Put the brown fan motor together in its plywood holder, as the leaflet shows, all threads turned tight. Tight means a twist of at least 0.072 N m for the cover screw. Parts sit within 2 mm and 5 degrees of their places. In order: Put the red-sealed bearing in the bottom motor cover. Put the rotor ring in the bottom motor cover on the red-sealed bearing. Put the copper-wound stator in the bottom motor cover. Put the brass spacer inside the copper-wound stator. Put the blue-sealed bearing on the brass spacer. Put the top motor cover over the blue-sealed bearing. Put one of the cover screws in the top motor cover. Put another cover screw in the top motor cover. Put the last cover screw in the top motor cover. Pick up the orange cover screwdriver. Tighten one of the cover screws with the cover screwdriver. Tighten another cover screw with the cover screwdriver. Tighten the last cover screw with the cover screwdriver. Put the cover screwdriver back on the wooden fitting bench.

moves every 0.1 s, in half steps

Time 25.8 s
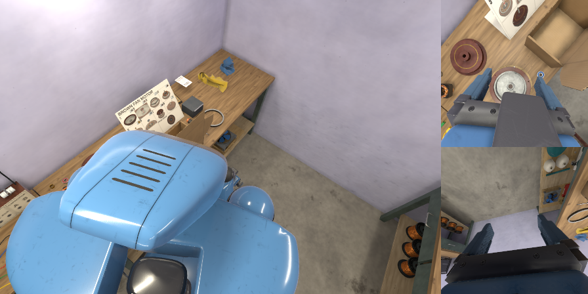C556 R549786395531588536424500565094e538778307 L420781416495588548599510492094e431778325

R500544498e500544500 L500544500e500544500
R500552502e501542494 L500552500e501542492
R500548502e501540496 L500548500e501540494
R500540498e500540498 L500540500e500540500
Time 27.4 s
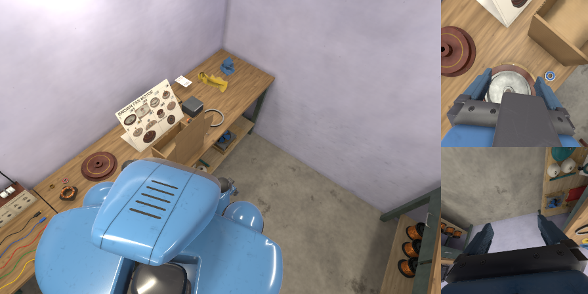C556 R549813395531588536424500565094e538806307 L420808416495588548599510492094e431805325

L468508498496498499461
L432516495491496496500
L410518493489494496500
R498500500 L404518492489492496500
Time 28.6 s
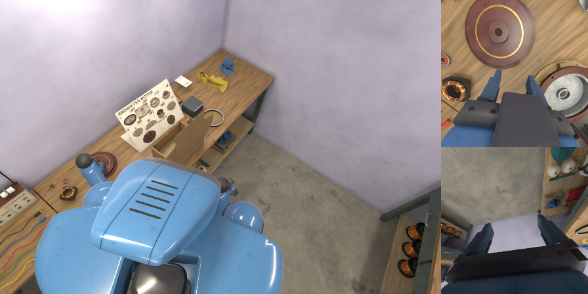C556 R549813395531588536424500565094e538806307 L364820411498597524600500505055e411800344

L402518492488492500500
L402518492486492499500
L400518492486492499500
L400518492488492500500
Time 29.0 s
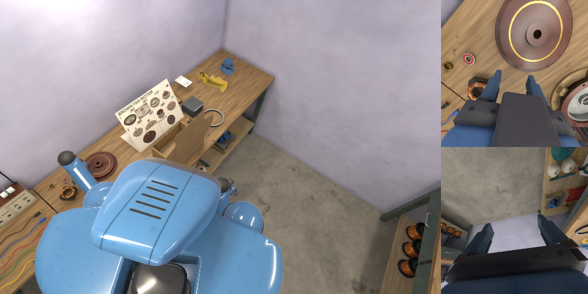C556 R549813395531588536424500565094e538806307 L342824409499599514599500510055e398794351

L402518492488492500500
L404516492488492500500
L412514494488492500500
L424512494490494500500
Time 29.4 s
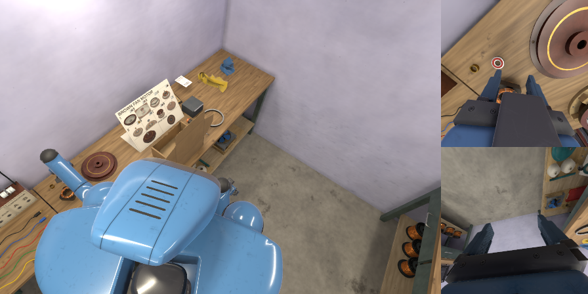C556 R549813395531588536424500565094e538806307 L321828407500600504599499516055e384783357

L442510497494496501500
L458506498496496501500
L480502500
L494500501
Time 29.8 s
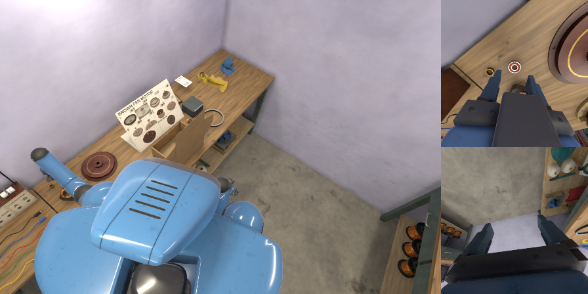C556 R549813395531588536424500565094e538806307 L312830407501600500598499519055e376776360

L500500500500500502500
hold
hold
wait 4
L500500502
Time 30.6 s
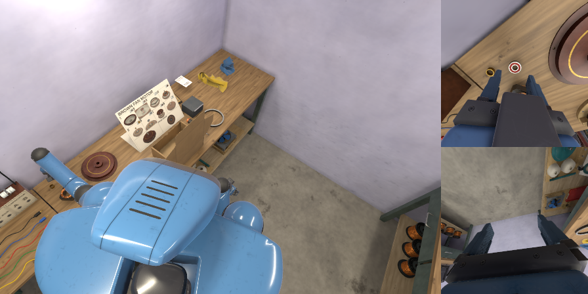C556 R549813395531588536424500565094e538806307 L312830407500600500598500519055e377776360

L499500504
hold
L500500500
hold
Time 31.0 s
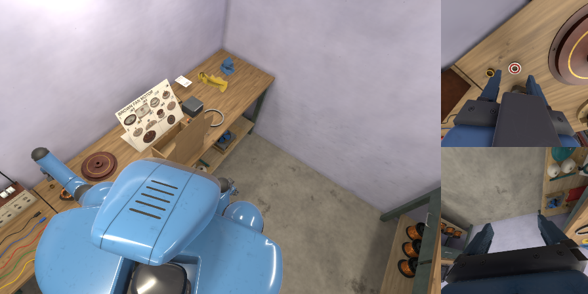C556 R549813395531588536424500565094e538806307 L311830407500600500598500519055e376776360

L500504500
L502528500
L502552500
L502556500
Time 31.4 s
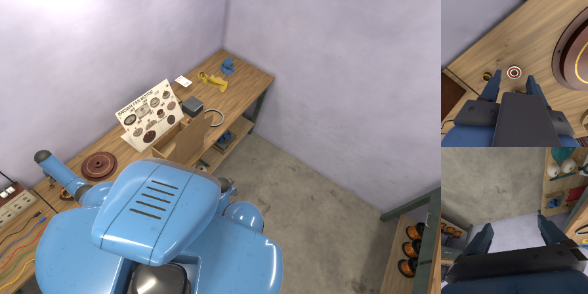C556 R549813395531588536424500565094e538806307 L312838407500600500598500519055e377776360

L500544500
L500524500
L500508500
hold
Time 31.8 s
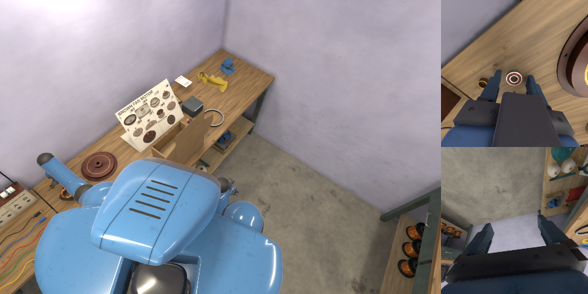C556 R549813395531588536424500565094e538806307 L312842407500600500598500519055e376775360

hold
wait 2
L500498500500500500460
L500498500500500500460
L500500500500500500460
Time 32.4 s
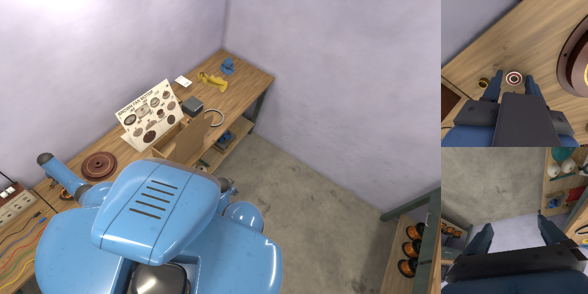C556 R549813395531588536424500565094e538806307 L312842407500600500598500519042e376775361

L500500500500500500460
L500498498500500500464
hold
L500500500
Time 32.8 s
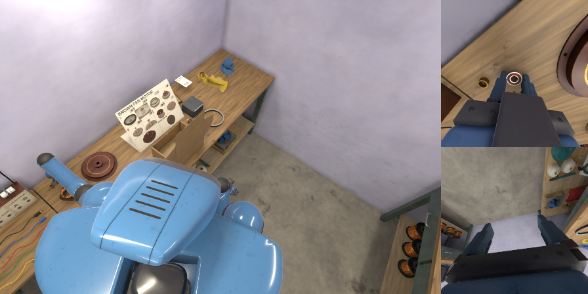C556 R549813395531588536424500565094e538806307 L312842407500600500598500519033e376776360

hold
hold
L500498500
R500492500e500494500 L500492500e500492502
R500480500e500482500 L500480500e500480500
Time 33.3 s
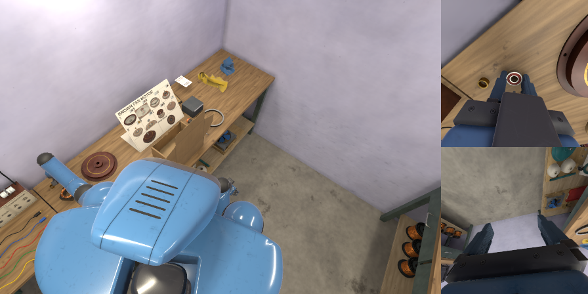C556 R549813395531588536424500565094e538805307 L312842407500600500598500519033e376775361

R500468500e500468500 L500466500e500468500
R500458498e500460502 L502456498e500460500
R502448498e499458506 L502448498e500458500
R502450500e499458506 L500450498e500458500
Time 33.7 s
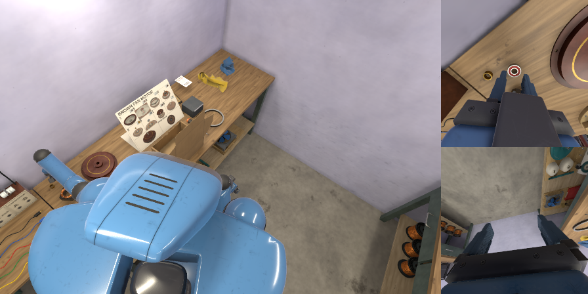C556 R549803395531588536424500565094e538797308 L312832407500600500598500519028e376767360

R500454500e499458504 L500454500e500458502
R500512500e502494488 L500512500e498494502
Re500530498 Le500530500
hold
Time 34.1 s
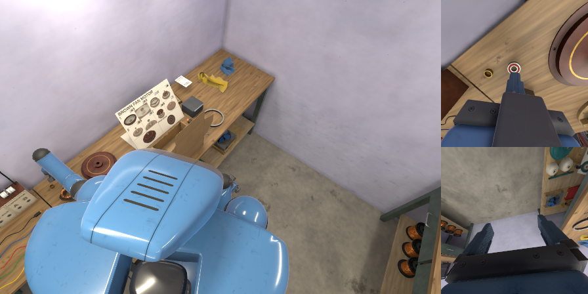C556 R549803395531588536424500565094e538795307 L312832407500600500598500519000e376766360

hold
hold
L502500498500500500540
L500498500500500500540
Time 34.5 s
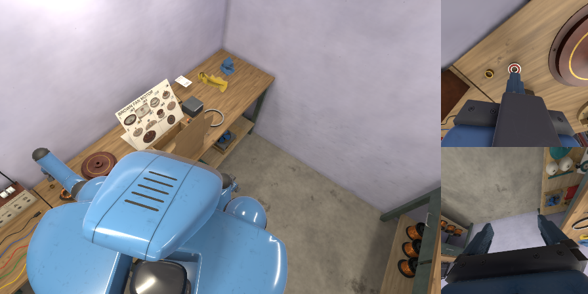C556 R549802395531588536424500565094e538796308 L312831407500600500598500519000e377766360

L500500500500500500540
L500500500500500500540
L500500500500500500540
L500498500500500500540
